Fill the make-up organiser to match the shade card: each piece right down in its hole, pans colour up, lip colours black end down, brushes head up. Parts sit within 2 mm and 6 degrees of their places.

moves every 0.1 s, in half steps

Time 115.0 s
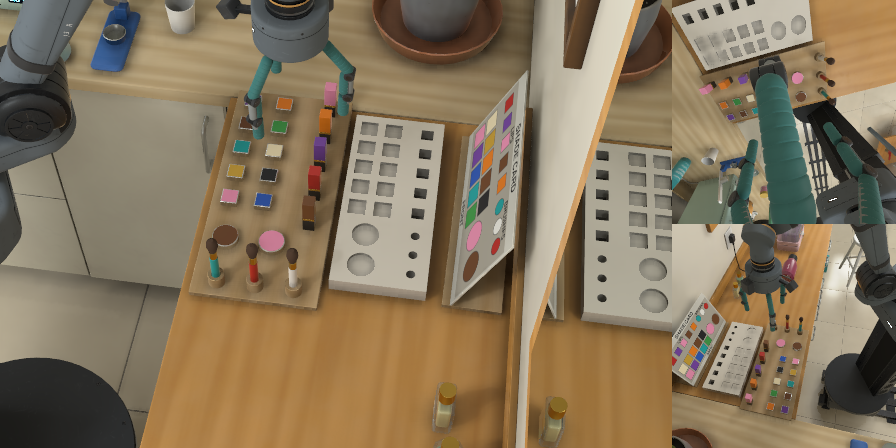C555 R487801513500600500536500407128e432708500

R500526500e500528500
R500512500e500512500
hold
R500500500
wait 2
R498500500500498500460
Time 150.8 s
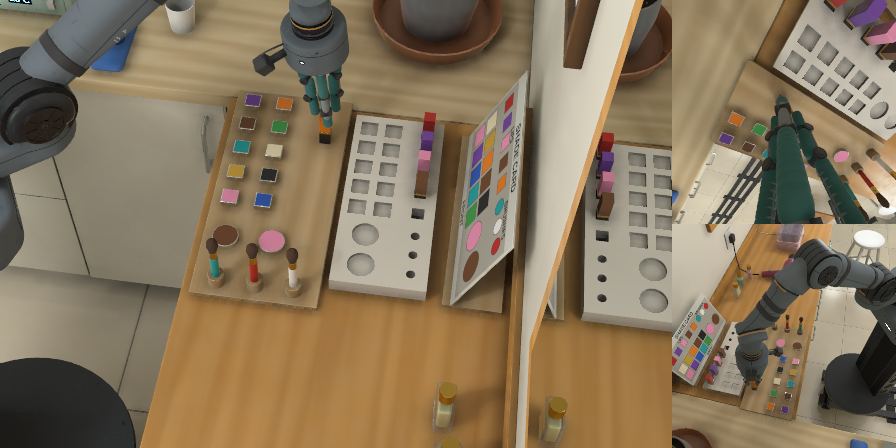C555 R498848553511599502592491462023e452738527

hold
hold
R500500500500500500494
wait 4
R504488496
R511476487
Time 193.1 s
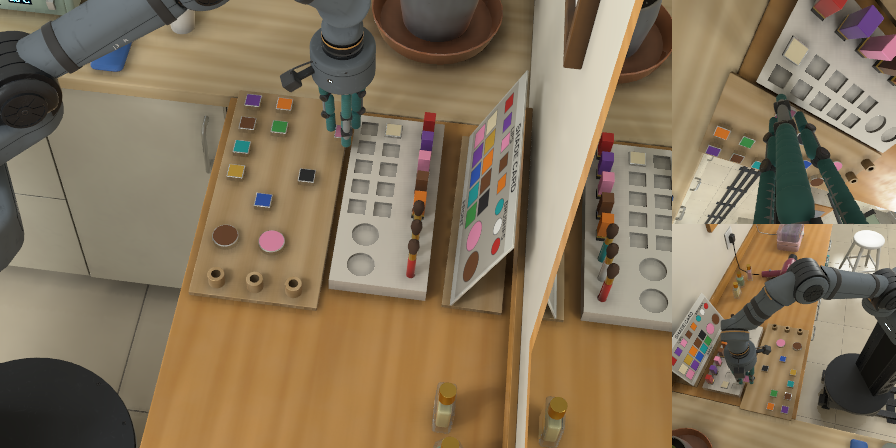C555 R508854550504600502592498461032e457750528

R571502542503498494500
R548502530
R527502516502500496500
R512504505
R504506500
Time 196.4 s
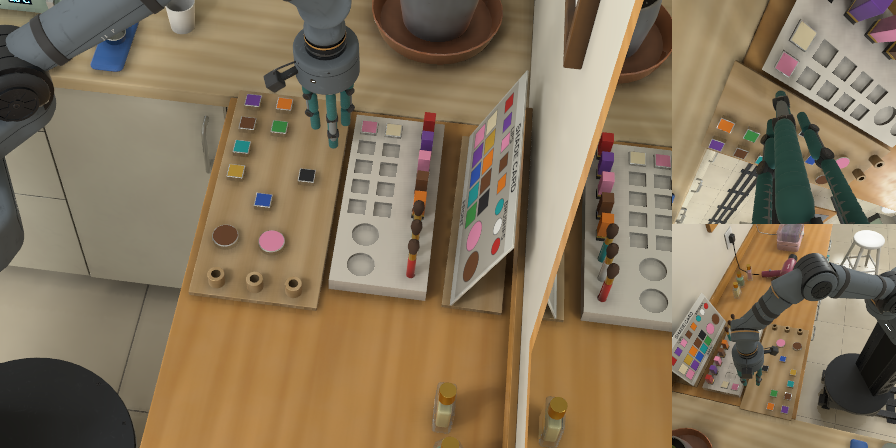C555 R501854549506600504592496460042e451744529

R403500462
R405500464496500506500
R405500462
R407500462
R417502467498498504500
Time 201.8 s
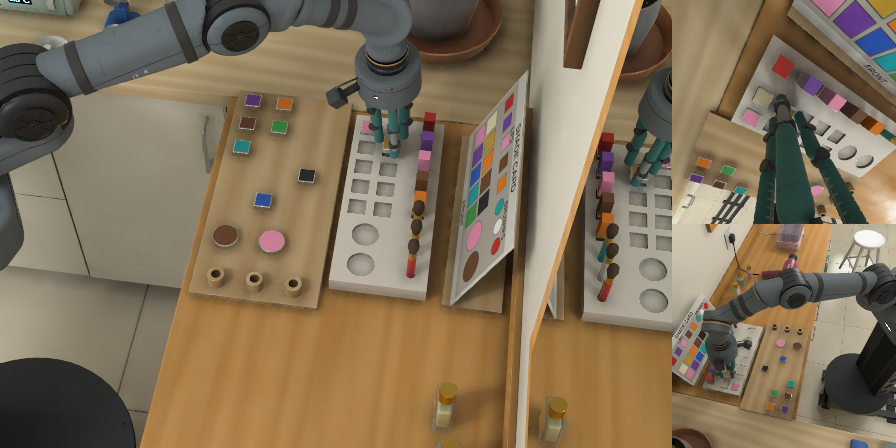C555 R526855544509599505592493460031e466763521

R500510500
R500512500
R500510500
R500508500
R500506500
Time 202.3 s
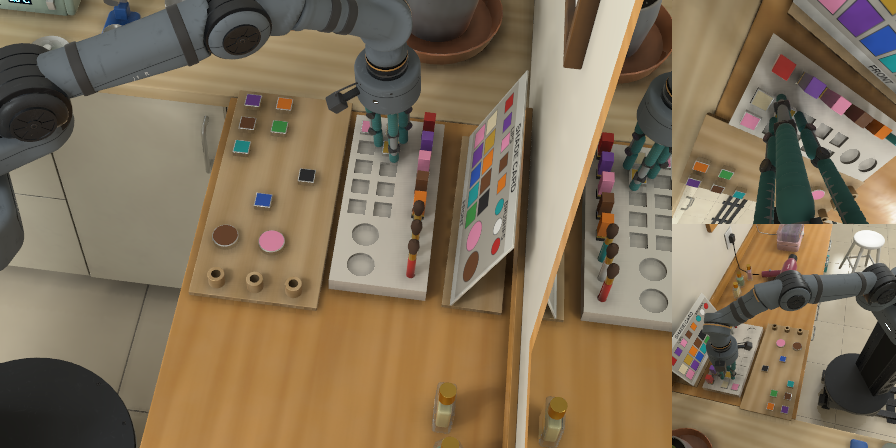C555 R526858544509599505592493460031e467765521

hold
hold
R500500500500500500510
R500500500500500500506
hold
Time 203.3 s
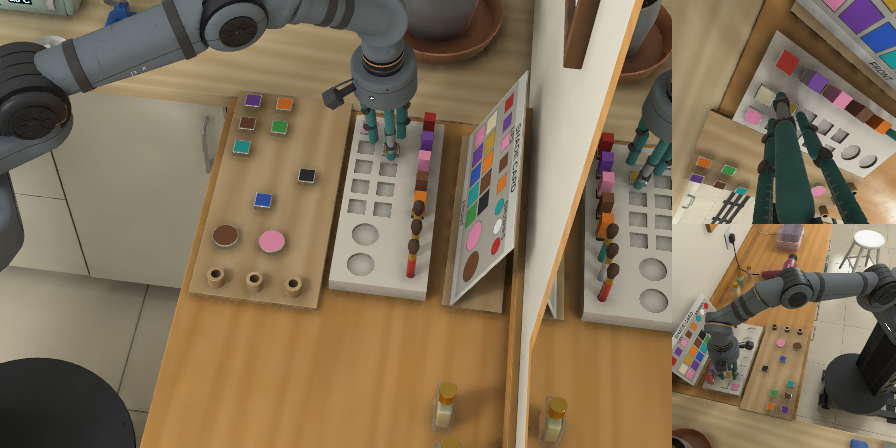C555 R523855545509599505592494460039e466762521

R444484525498500504500
R422492540498500504500
R410498544498500504500
R404500546496500506500
R406500544496500506500e446470546
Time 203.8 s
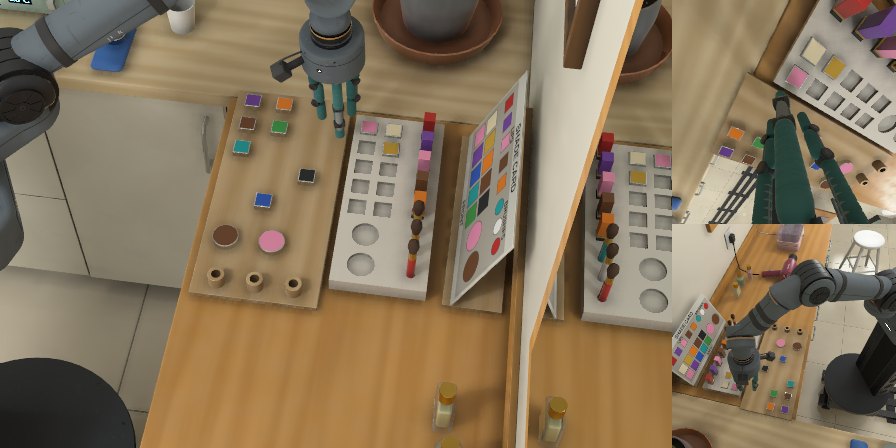C555 R501854556506600503592496461042e454748531

R406500546497498506500e444476545
R404498548497498506500e448476544
R406498546496500506500
R410500542496500506500
R418502539497500506500
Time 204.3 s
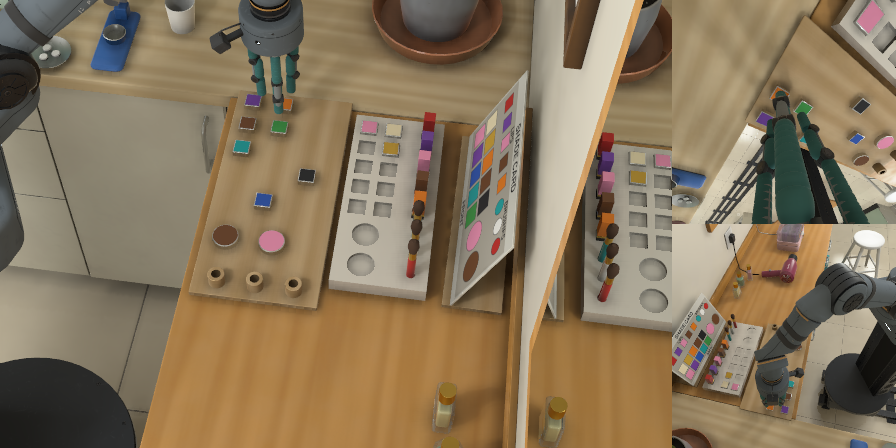C555 R476854569502600501592498461042e439741543

R433504532
R458508519
R481512508500500502500
R494516503
R500516502
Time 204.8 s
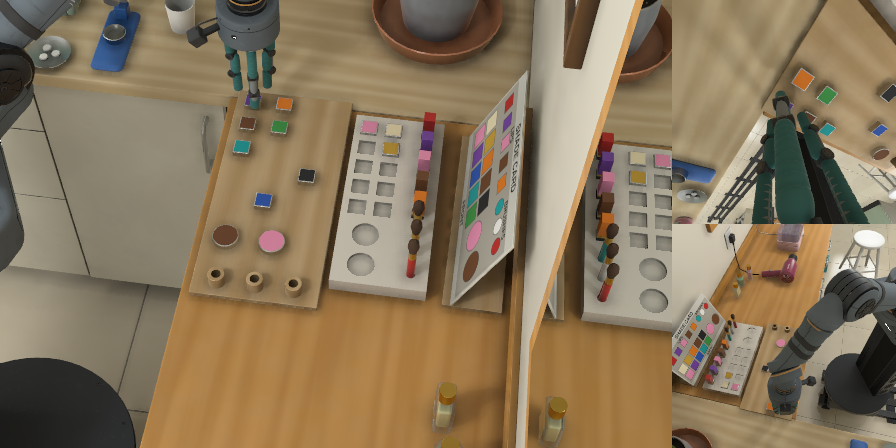C555 R467857573500600501592500461042e434741547

R500512500
R500506500
hold
R502502500
hold
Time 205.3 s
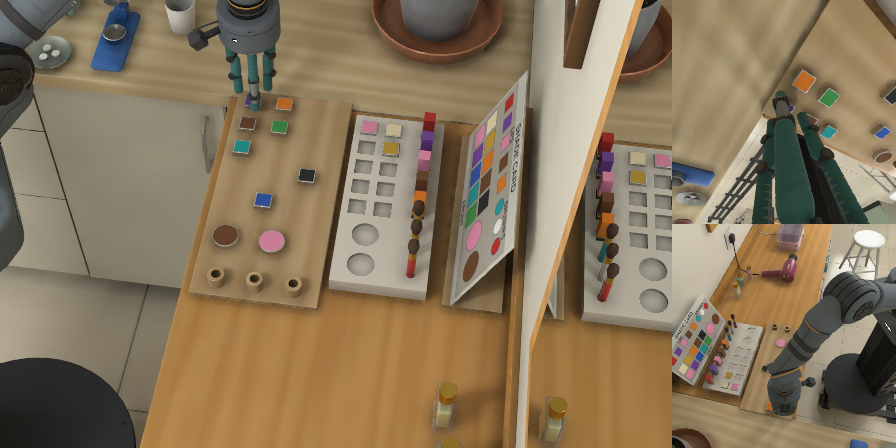C555 R468858573500600501592500461042e435742548

hold
R500508500
R500516500
R500516500500498500500
R500512500500498500485
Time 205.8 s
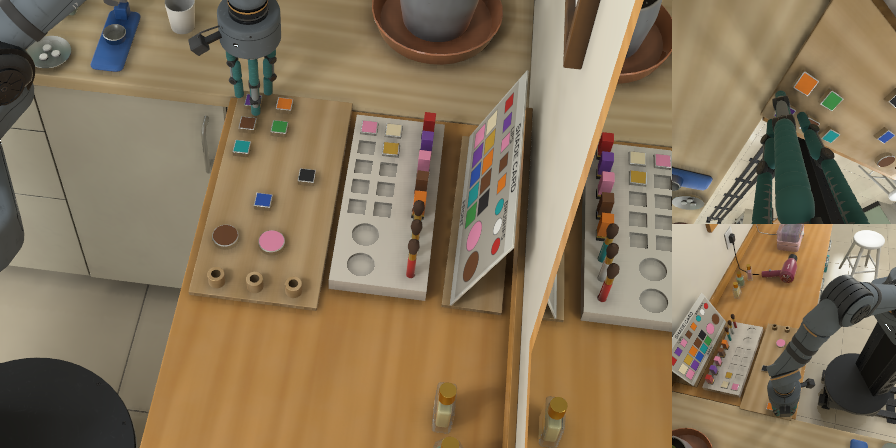C555 R468861573500600501592500462042e435744548

R500508500
hold
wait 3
R500500500500500500494
hold
hold
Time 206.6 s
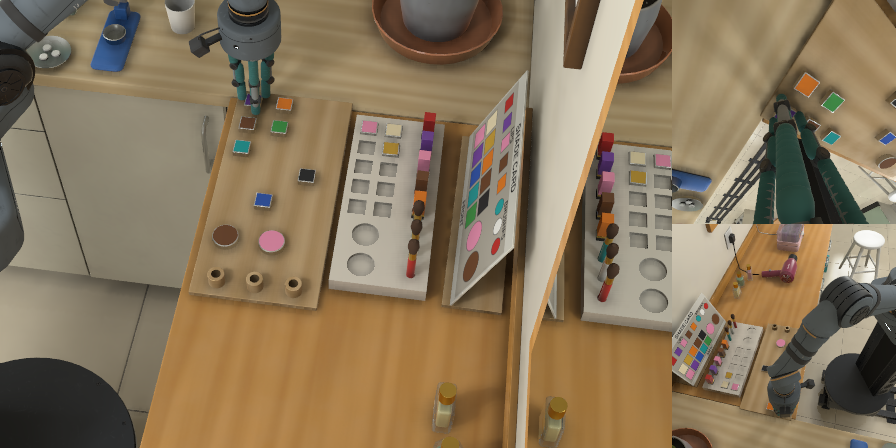C555 R468862573500600501592500462032e436745549

R506488497
R515476491
R536466479
R559466469
R578478458
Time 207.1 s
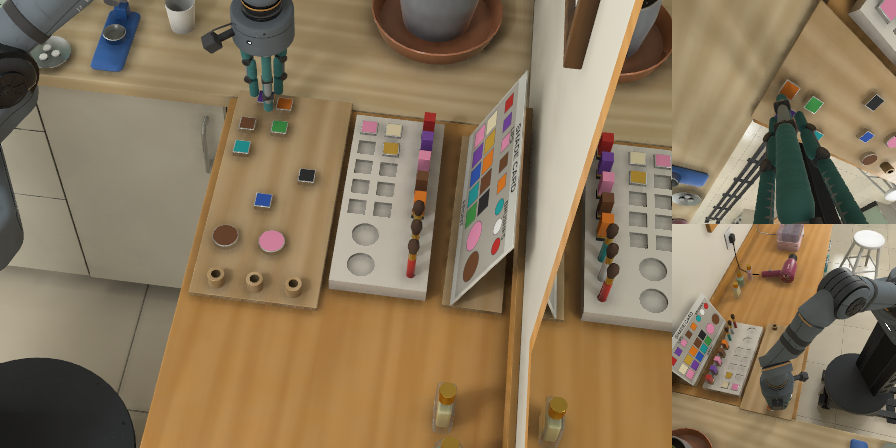C555 R475855569500600501593500462031e439742544

R588492451
R591500450
R593500450
R591500450
R590500452
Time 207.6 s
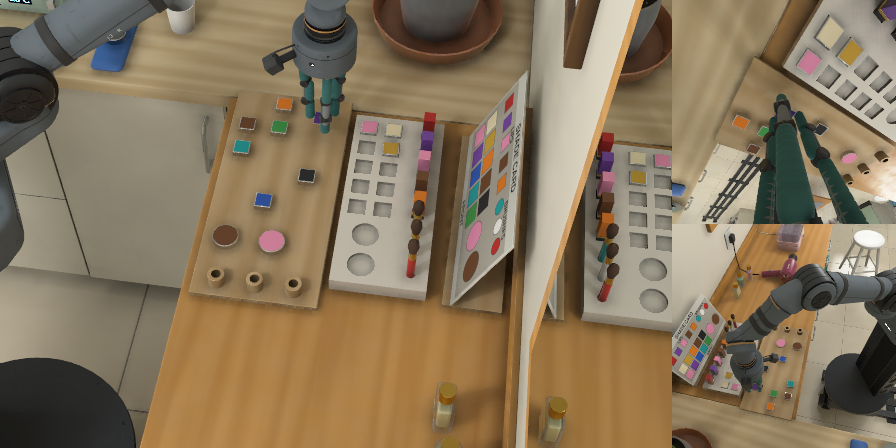C555 R500854555499600500592501462031e455751532

R582502455
R572502460
R548502474
R525502488
R510504497
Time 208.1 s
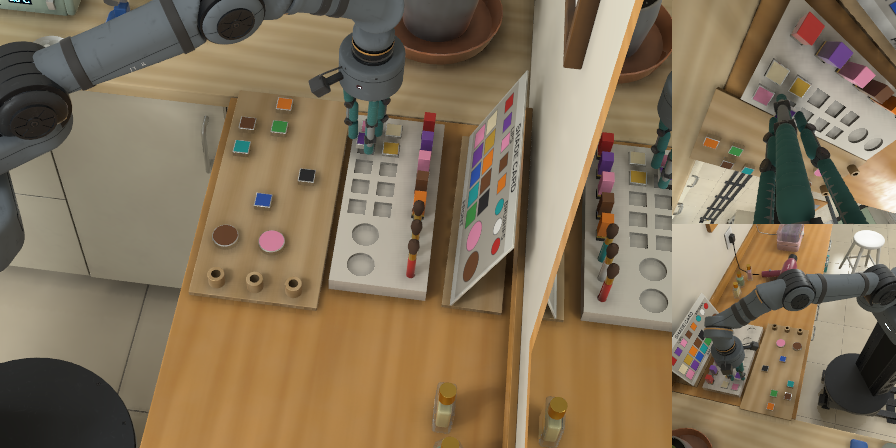C555 R516855546500600501592500462031e464762524

R502504500
R502504500
R500504500
hold
hold
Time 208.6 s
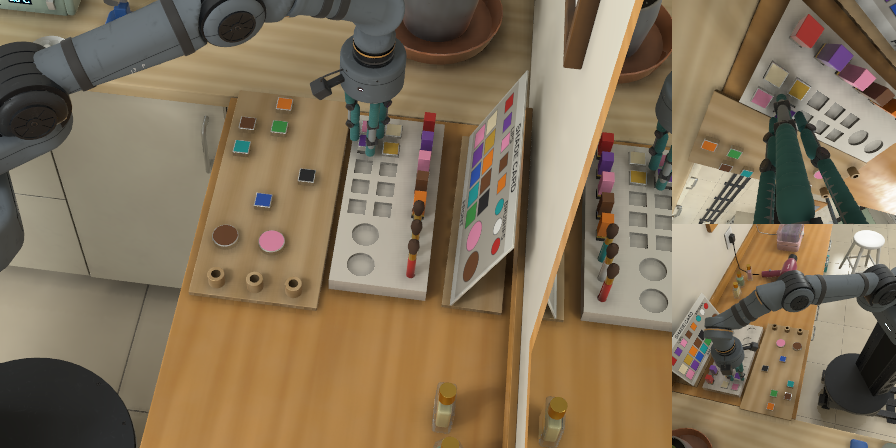C555 R516856546500600501592500462031e465762524

hold
hold
R500504500500498500500
R500508500
R500510500
R500510500
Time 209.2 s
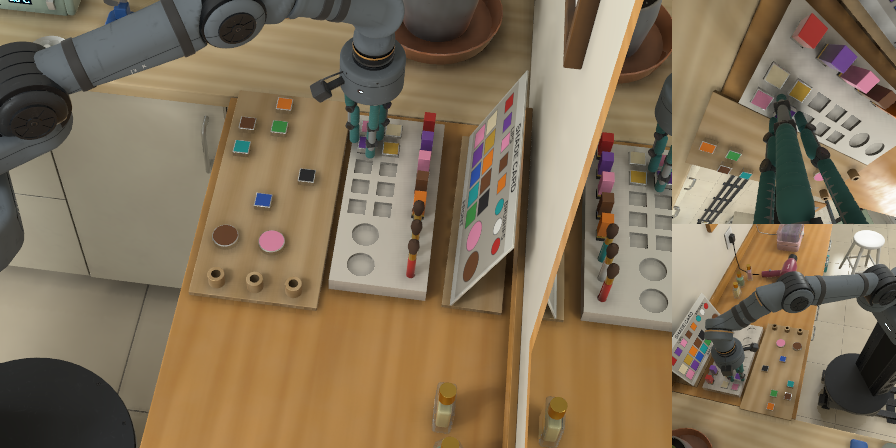C555 R516857546500600500593500463031e465763524

R500510500
R500508500
hold
hold
hold
R500500500500500500510
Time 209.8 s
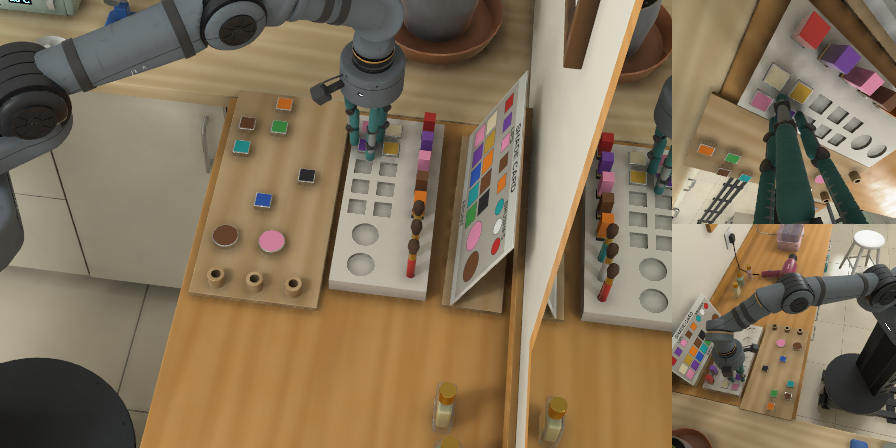C555 R516859546500600501593500463031e465764524

R500500500500500500507
hold
hold
R500494500
R498484502
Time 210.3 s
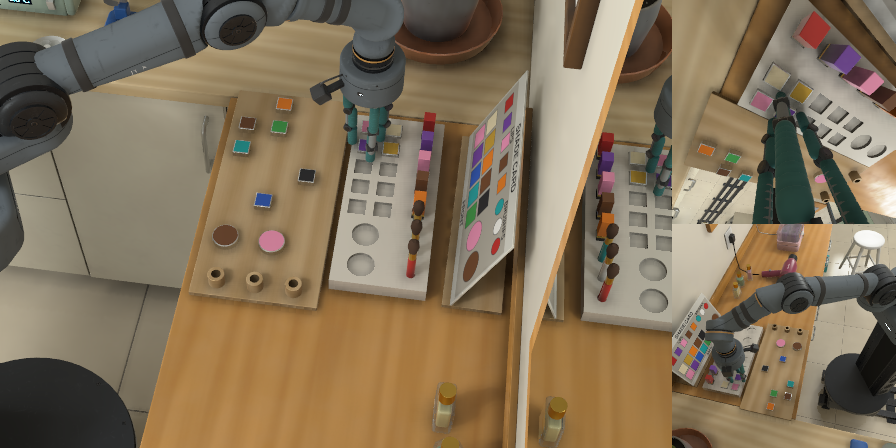C555 R516858546500600501593500463039e465764524

R485476511500500500504
R464472525
R442478541
R425490554
R414498561500502500500e441458551
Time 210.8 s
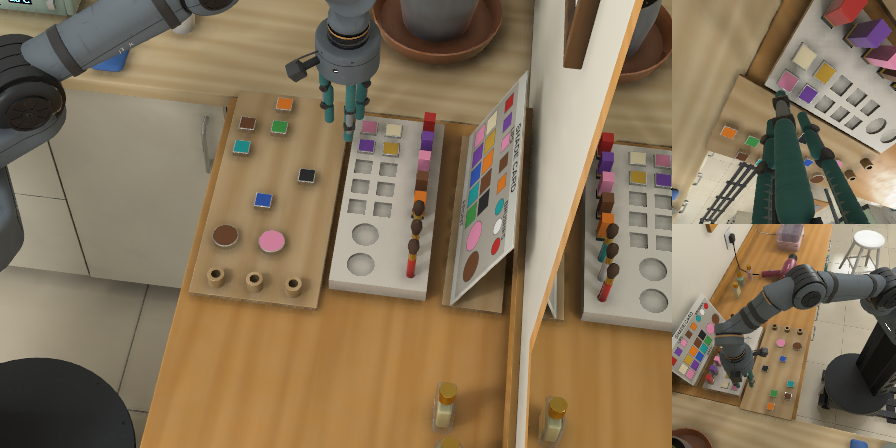C555 R504853554501600501593500463043e457752531

R413498561
R417498559
R423500554498500498500
R440506541
R462512527500500500500
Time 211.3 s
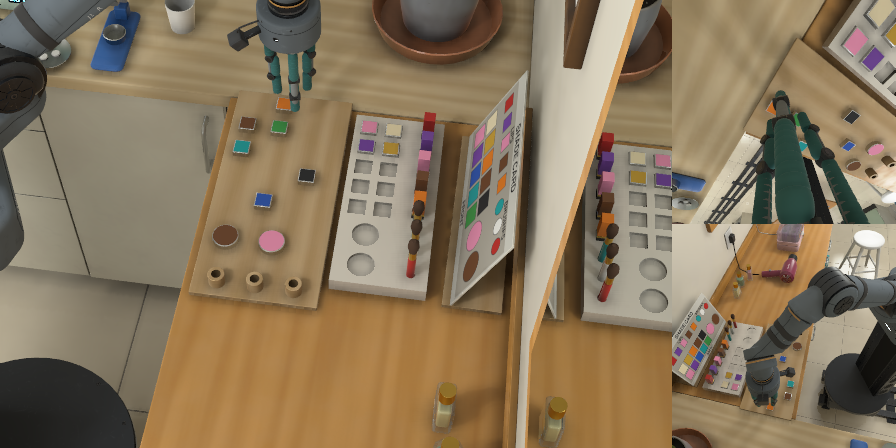C555 R483853569503600501592498462043e442744543

R483518513
R496520502
R500518502
R500512502
R500508500
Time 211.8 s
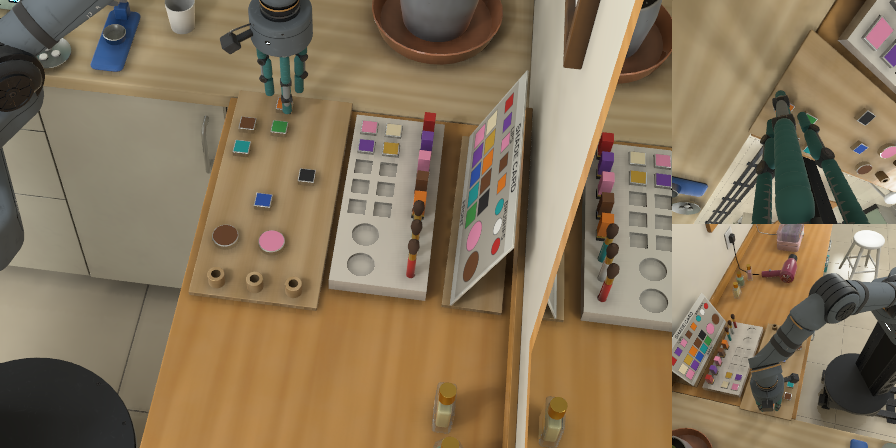C555 R481858571502600501592499462043e442747545

hold
hold
hold
R500508500
R500516500500502500500
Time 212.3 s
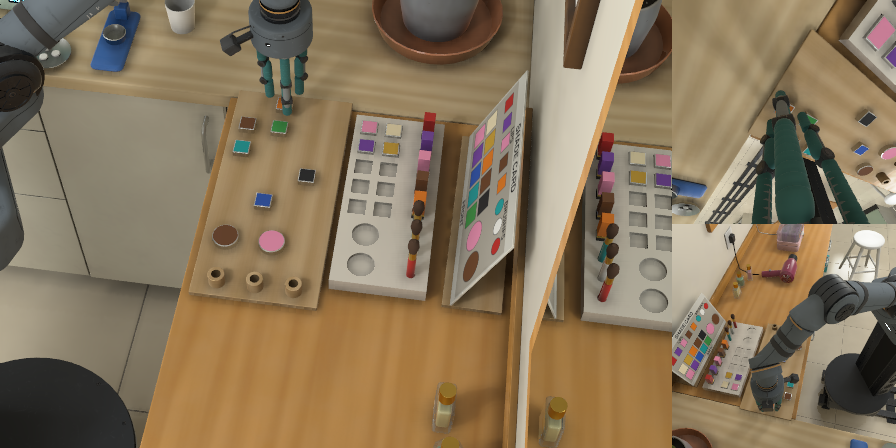C555 R481859571502600501592499462043e442747545

R502516502
R500512502500500500484
R500508500
R500504500
hold
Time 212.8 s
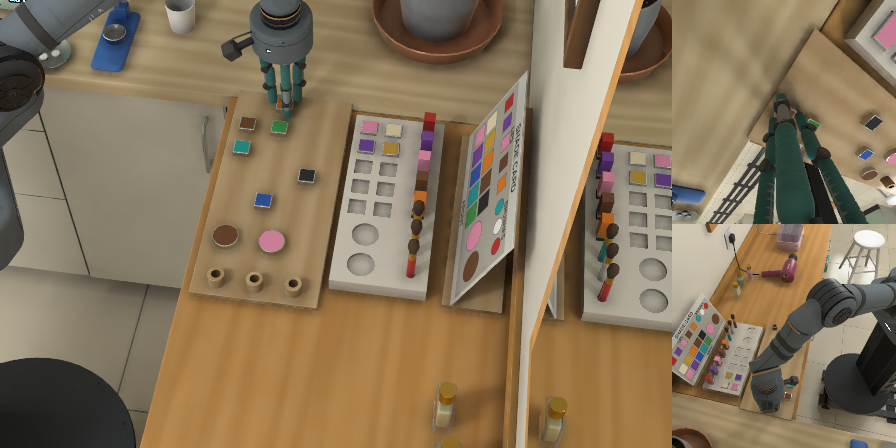C555 R481862571502600501592499461032e443749545

hold
hold
R500500500500500500494
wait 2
R504488494
R513474489
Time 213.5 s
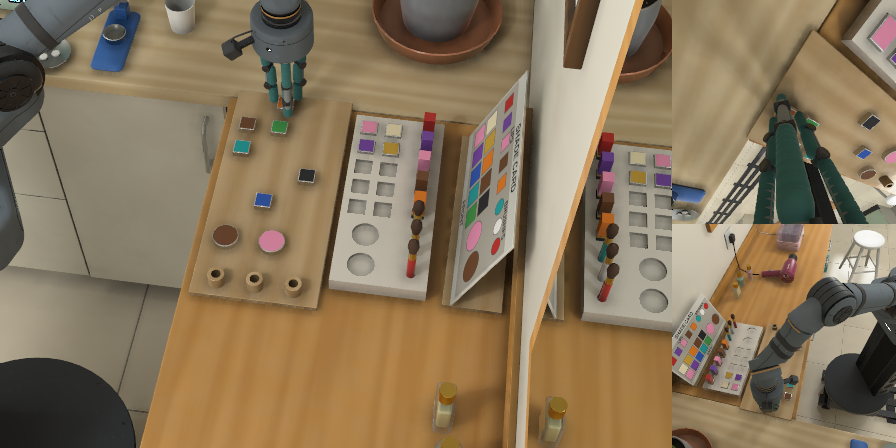C555 R482860570502600501592498461031e443749545

R533466471
R554468454
R571478442502500500500
R576494436
R580500433500500498500
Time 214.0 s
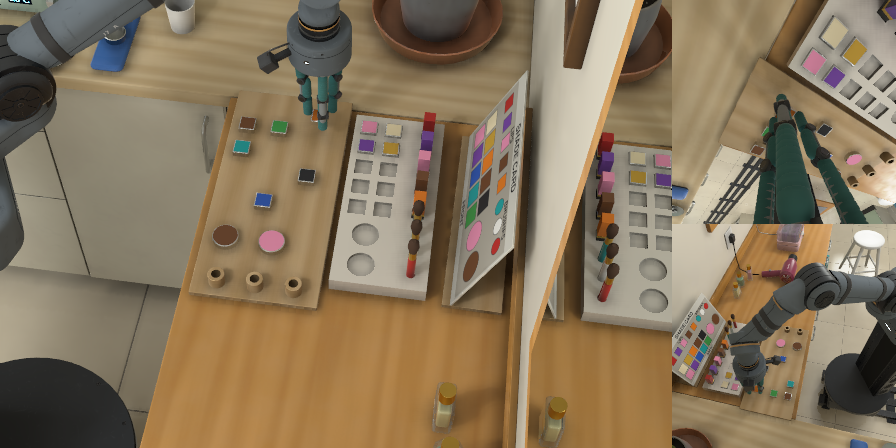C555 R499854556502600501592499461031e452748534

R582500433
R582500433
R580500433502500496500
R574500438
R565500445
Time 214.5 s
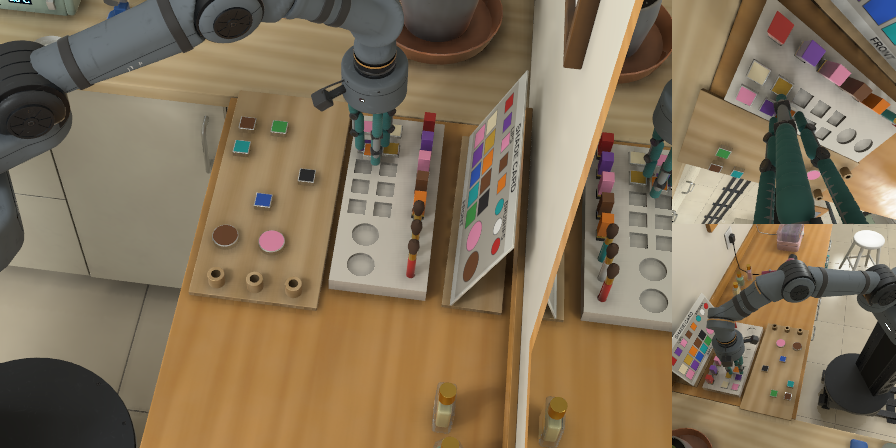C555 R520854538504600502592497461031e465757520

R545502464
R524504482
R510504495
R504504498
R500504500
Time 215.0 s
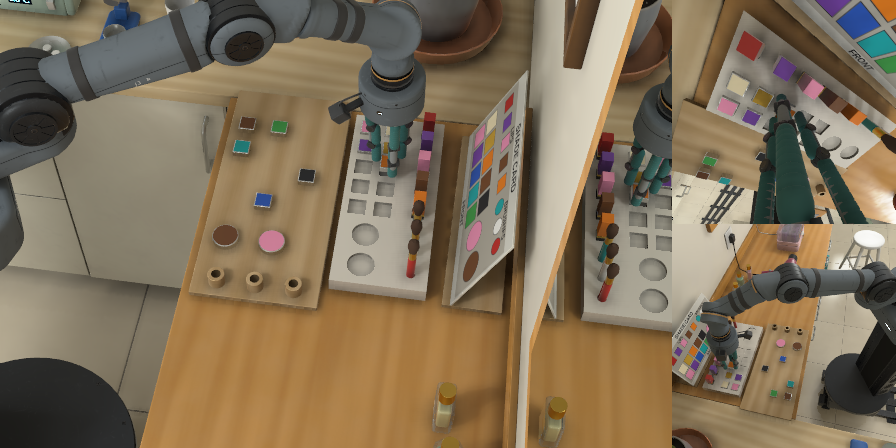C555 R525855534504600502592497461031e469763516

R500504500
hold
hold
hold
R500504500500502500500
R500506500
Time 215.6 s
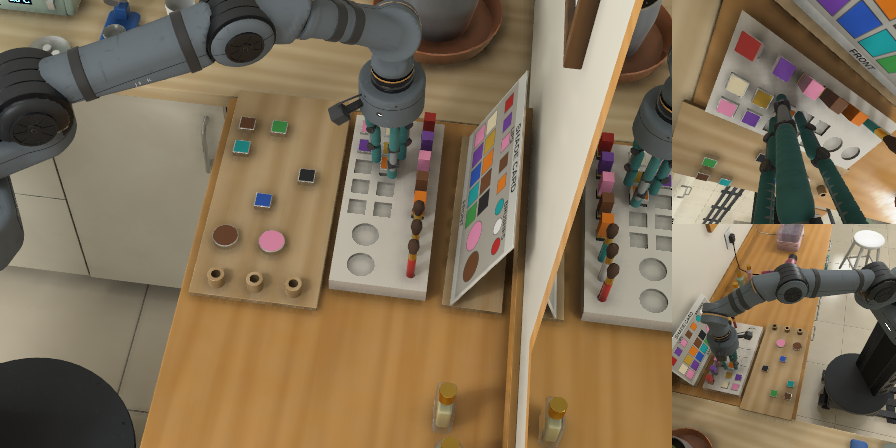C555 R525856534504600502592497461031e469763516

R500510500
R500510500
R500510500
R500508500
hold
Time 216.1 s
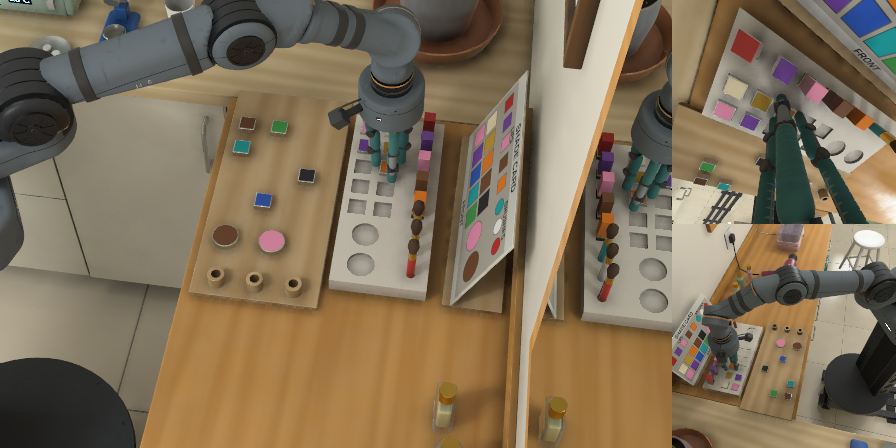C555 R525858534504600502592497460031e469765516

hold
R500500500500500500510
R500500500500500500506
hold
hold
hold
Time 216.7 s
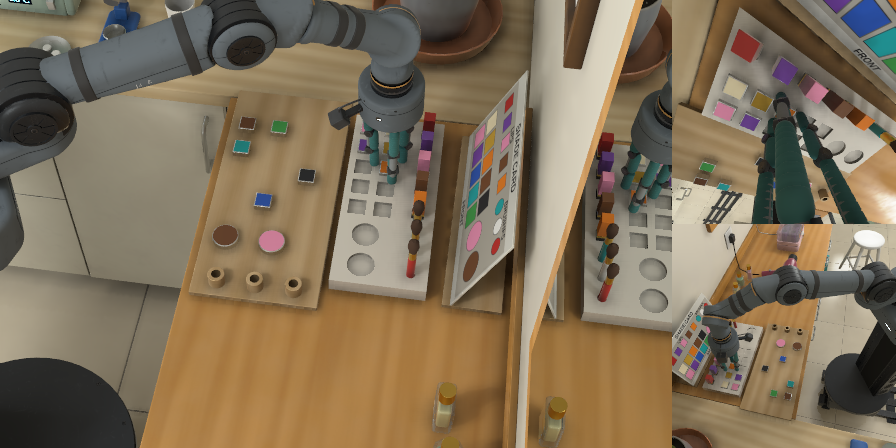C555 R525858534504600502592497460038e469765516

R498492498
R494484497500500500504
R476480494
R455480486e471440508
R429486480498500502500
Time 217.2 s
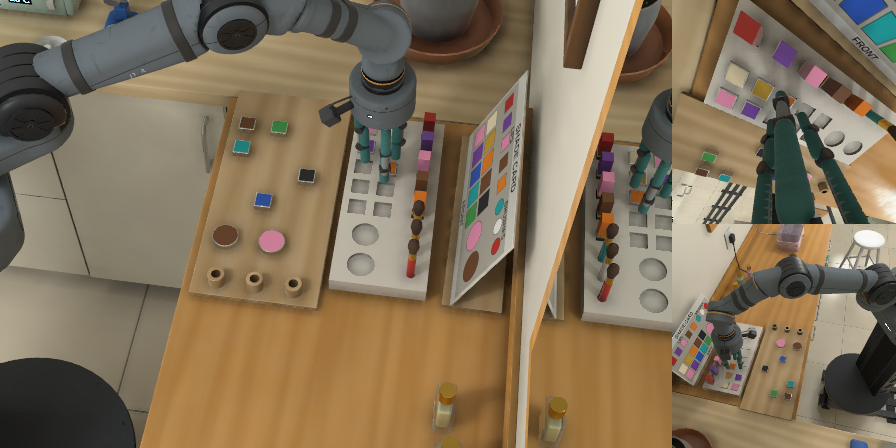C555 R520855532504600502592497460042e465756516

R410494476498500504500
R400498471
R398500469498500504500
R396500469
R398500471497498506500
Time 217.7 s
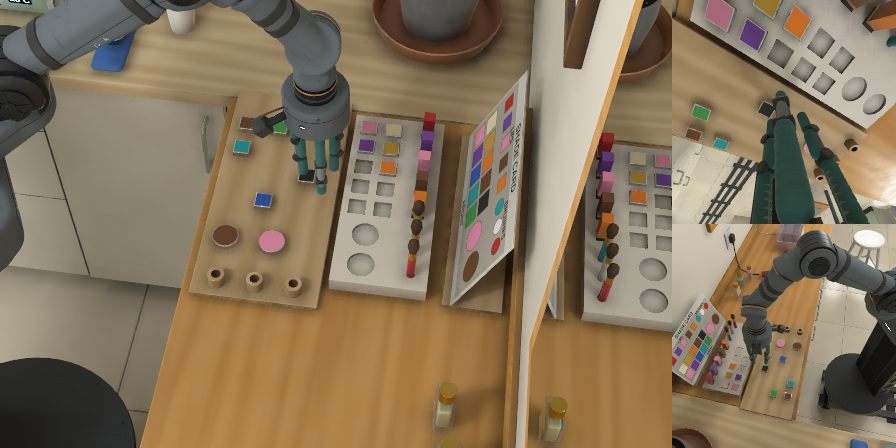C555 R494854525503600502592497461042e451737516

R404500472
R416502475497500506500
R441506483
R469510491
R488516497
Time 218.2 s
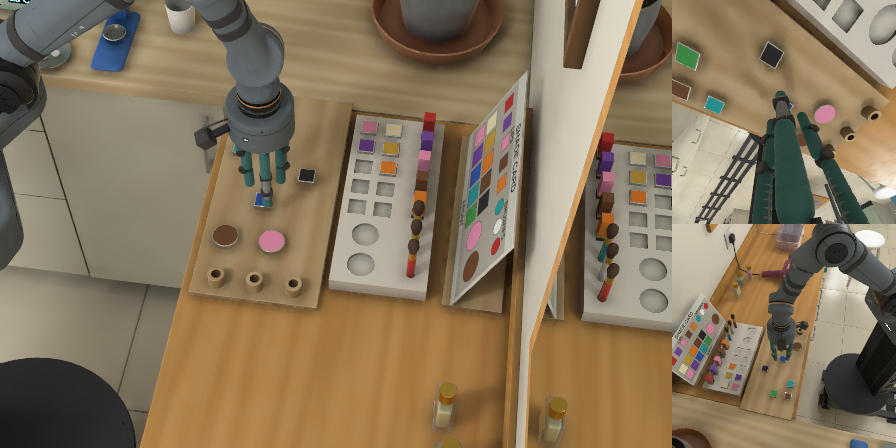C555 R475855519501600501592499461042e444731515

R496518500
R500514500
R500510500
hold
R500502500
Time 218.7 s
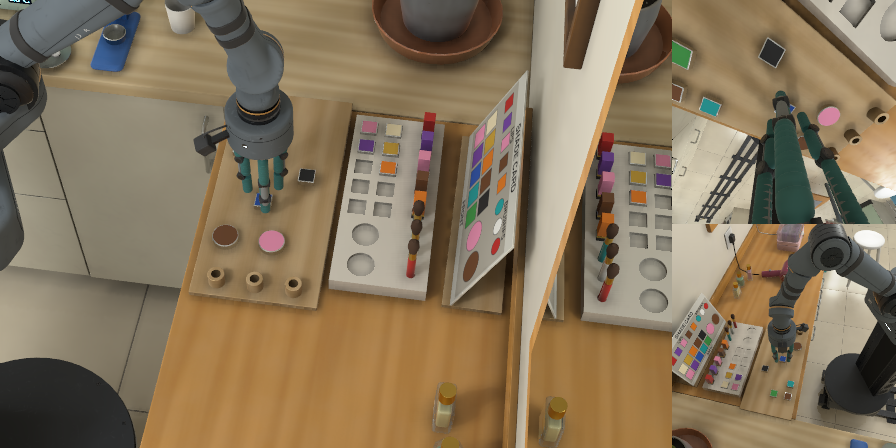C555 R474858519500600500592500461042e446733515

hold
hold
R500508500
R500516498
R502516498
R502510500500498500485
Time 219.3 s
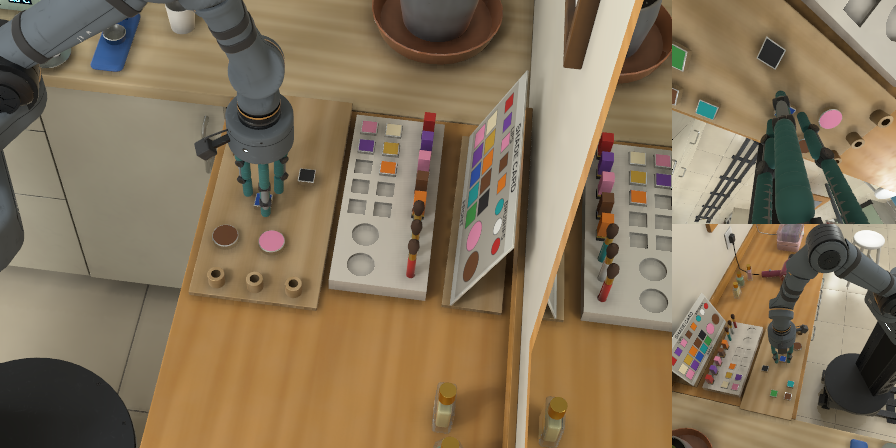C555 R474861519500600500592500461042e447735515

R500506500
R500504500
hold
hold
hold
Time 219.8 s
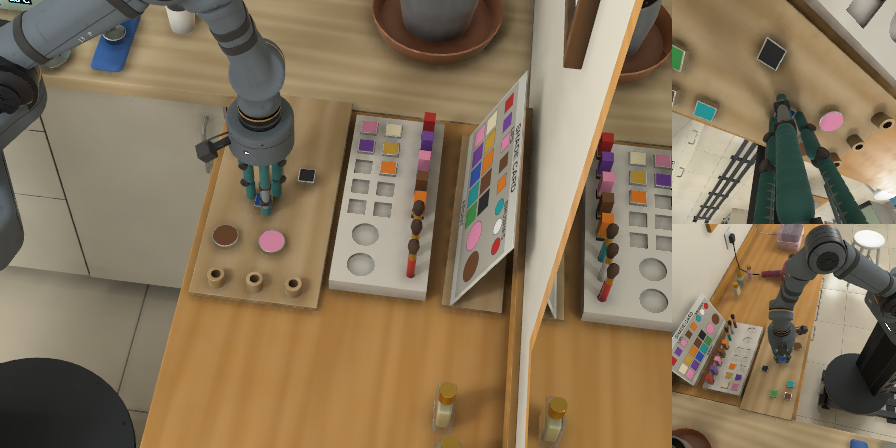C555 R474862519500600500592500462032e448736515

R500500500500500500494
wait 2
R506488503
R516476505
R539468515
R562468525
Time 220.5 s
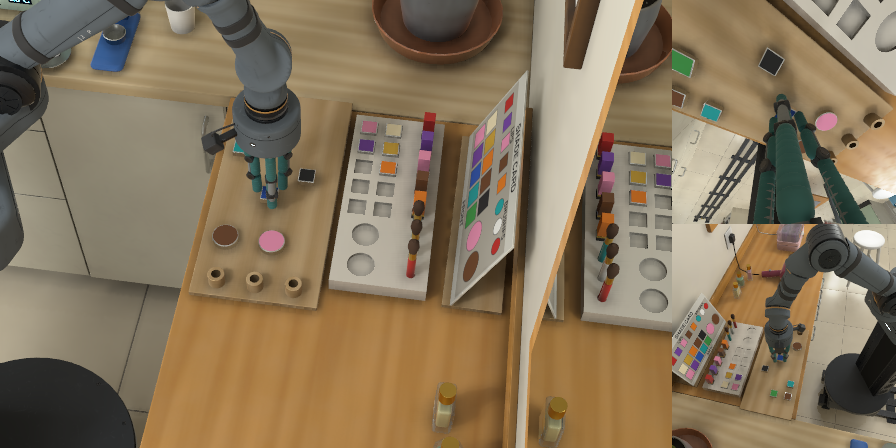C555 R479857521500600500592500462031e447734516

R581478533
R593492538
R597500538
R595502538
R587502536
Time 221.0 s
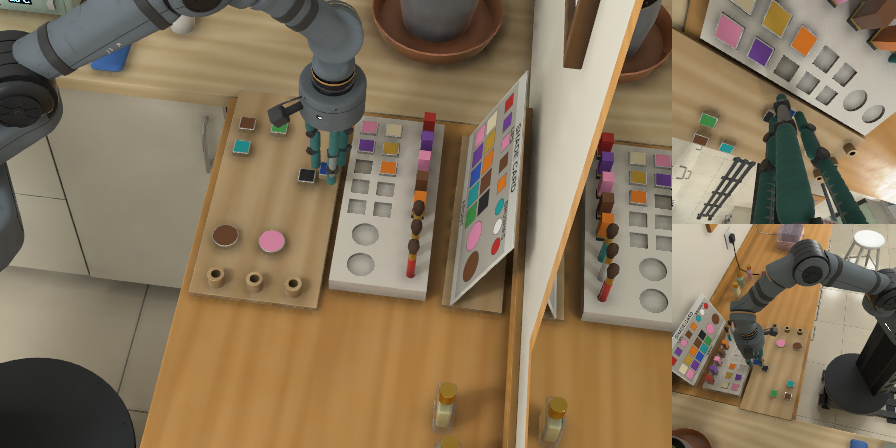C555 R503854531499600499592501462032e458745518

R576502531
R552502521
R527502512
R512504505
hold
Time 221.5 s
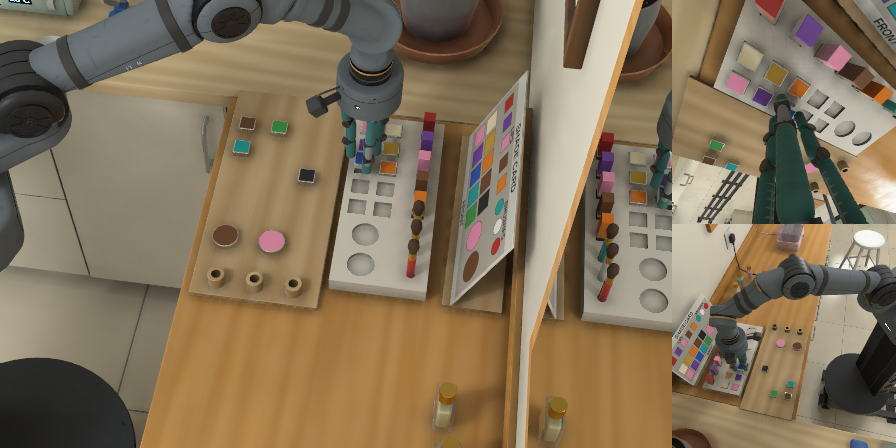C555 R515855536500600500592500462032e464756519

R502504500
R500504500
hold
hold
hold
R500502500500502500500
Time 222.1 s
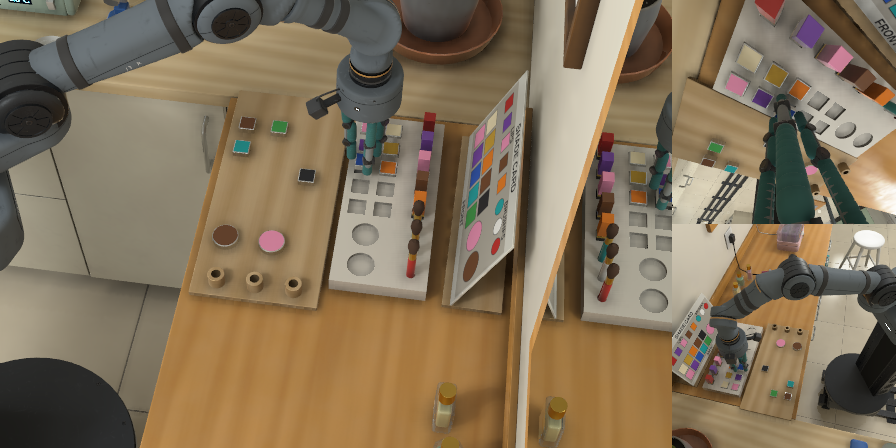C555 R515856536500600500592500462032e464756519

R500504498500504500500
R500508498500504500500
R500510500
R500510500
R500510500
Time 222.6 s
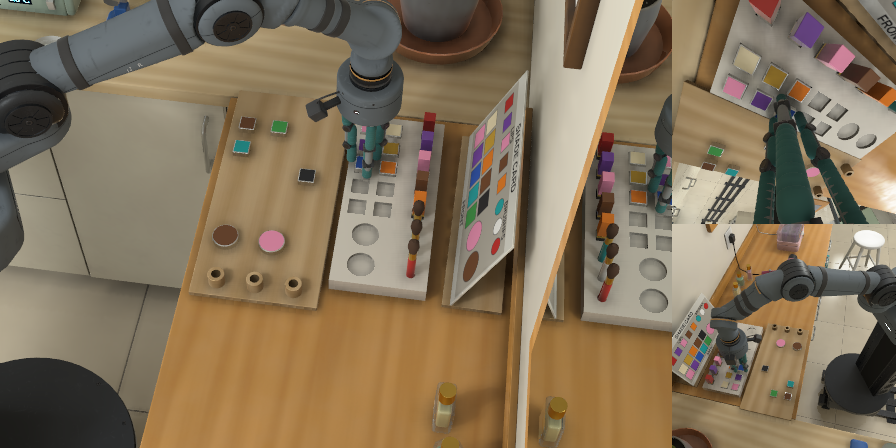C555 R515858535500600500592500460032e465757519

R500508500
hold
hold
hold
R500500500500500500510
R500500500500500500506
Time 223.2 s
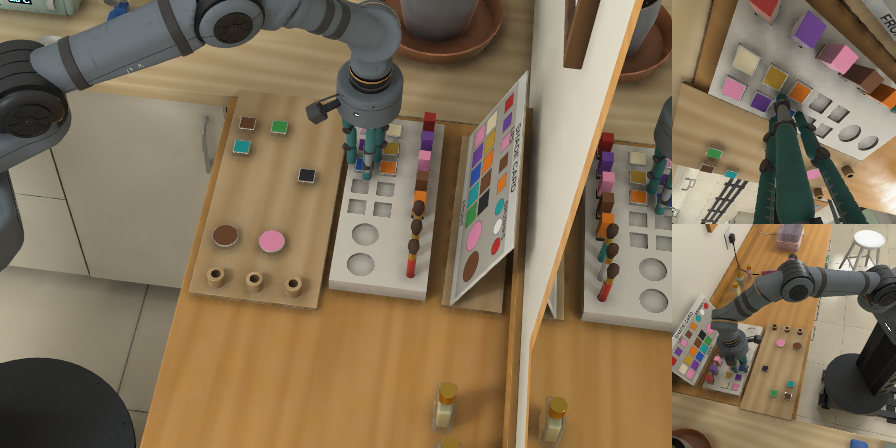C555 R515859535500600500592500460032e465758519

hold
hold
R498496500
R496484502
R483476509500500500504
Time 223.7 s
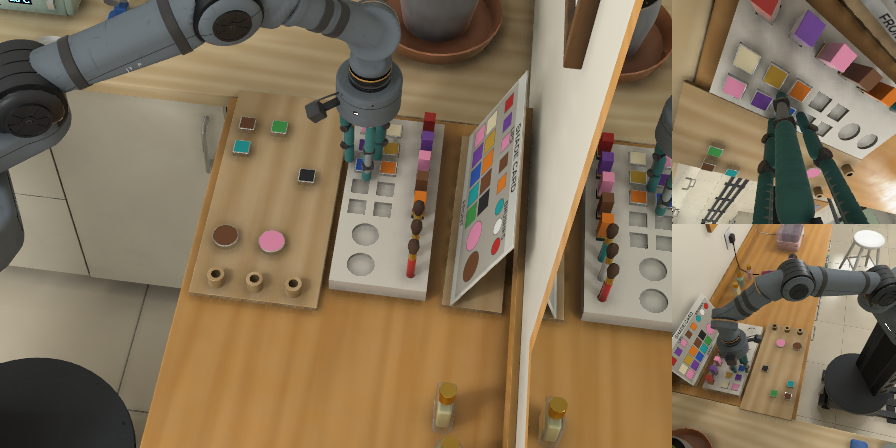C555 R515857536500600501592500460038e464756519

R462472519
R439478531
R418490541e446454540
R408498544
R404500548498498502500
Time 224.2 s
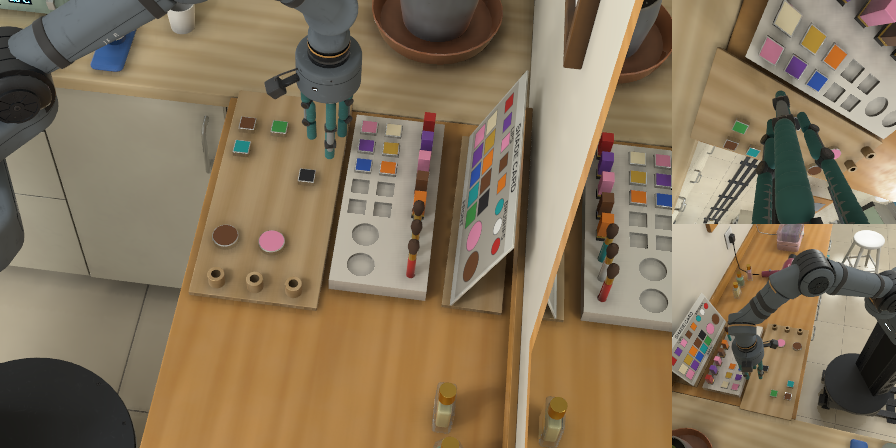C555 R497853545501600501592500460042e452744527

R404498546
R404500546
R408500544
R414502543
R435506533500498500500
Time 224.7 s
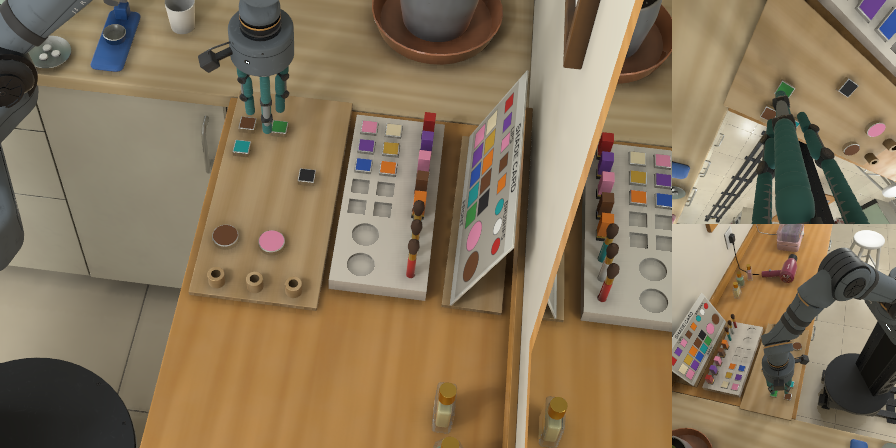C555 R474853556500600500592500461042e437735538

R460512519
R481516508
R496520504
R500518502500500502500
R500514500
